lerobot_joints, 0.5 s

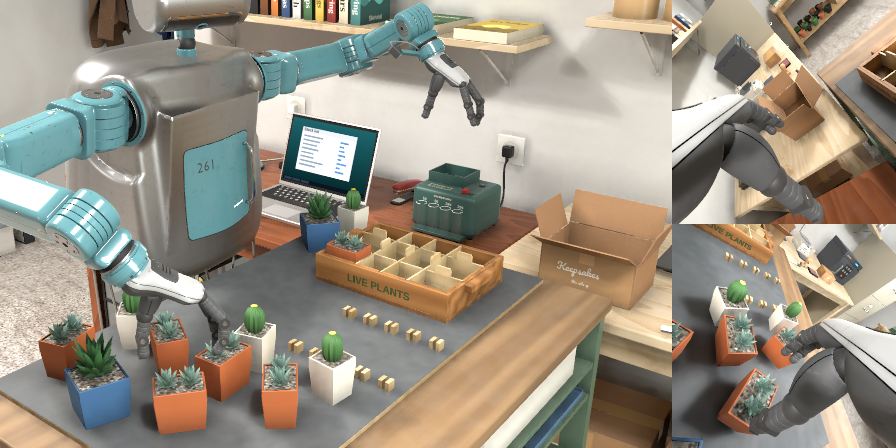R joints 90 84 -83 80 119 -65 -54, 471 -497 133, 0 1 -100, 72 69 1, 84, tips 15 -3 125, 21 96 126, 4 96 126. L joints 93 82 -60 114 80 -81 32, 468 400 264, 0 0 -100, -100 0 0, 96, tips 15 12 123, 21 -106 124, 4 -106 125. Torso joints 299. Base. Camera 1147 -1203 695, -48 79 -37, 85 52 1
{"right_j1.pos": 89.9, "right_j2.pos": 83.5, "right_j3.pos": -83.4, "right_j4.pos": 80.3, "right_j5.pos": 119.1, "right_j6.pos": -64.7, "right_j7.pos": -54.1, "right_grip.pos": 87, "right_thumb_x.pos": 15.0, "right_thumb_y.pos": -2.5, "right_thumb_z.pos": 124.5, "right_index_x.pos": 21.4, "right_index_y.pos": 96.4, "right_index_z.pos": 125.6, "right_middle_x.pos": 4.1, "right_middle_y.pos": 96.3, "right_middle_z.pos": 125.5, "left_j1.pos": 92.6, "left_j2.pos": 81.6, "left_j3.pos": -60.3, "left_j4.pos": 114.1, "left_j5.pos": 79.7, "left_j6.pos": -81.4, "left_j7.pos": 31.5, "left_grip.pos": 100, "left_thumb_x.pos": 15.2, "left_thumb_y.pos": 12.0, "left_thumb_z.pos": 123.1, "left_index_x.pos": 21.2, "left_index_y.pos": -105.7, "left_index_z.pos": 124.2, "left_middle_x.pos": 4.1, "left_middle_y.pos": -106.2, "left_middle_z.pos": 125.3, "t1.pos": 299.4, "forward.pos": 0.0, "left.pos": 0.0, "turn_left.pos": 0.0}

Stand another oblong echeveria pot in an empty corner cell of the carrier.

{"right_j1.pos": 89.6, "right_j2.pos": 82.8, "right_j3.pos": -83.2, "right_j4.pos": 77.7, "right_j5.pos": 119.6, "right_j6.pos": -65.9, "right_j7.pos": -56.6, "right_grip.pos": 87, "right_thumb_x.pos": 15.0, "right_thumb_y.pos": -2.5, "right_thumb_z.pos": 124.6, "right_index_x.pos": 21.3, "right_index_y.pos": 96.0, "right_index_z.pos": 125.5, "right_middle_x.pos": 4.2, "right_middle_y.pos": 95.8, "right_middle_z.pos": 125.5, "left_j1.pos": 92.6, "left_j2.pos": 81.6, "left_j3.pos": -60.3, "left_j4.pos": 114.1, "left_j5.pos": 79.7, "left_j6.pos": -81.4, "left_j7.pos": 31.5, "left_grip.pos": 100, "left_thumb_x.pos": 15.2, "left_thumb_y.pos": 12.0, "left_thumb_z.pos": 123.1, "left_index_x.pos": 21.2, "left_index_y.pos": -105.7, "left_index_z.pos": 124.2, "left_middle_x.pos": 4.1, "left_middle_y.pos": -106.2, "left_middle_z.pos": 125.3, "t1.pos": 299.4, "forward.pos": 0.0, "left.pos": 0.0, "turn_left.pos": 0.0}
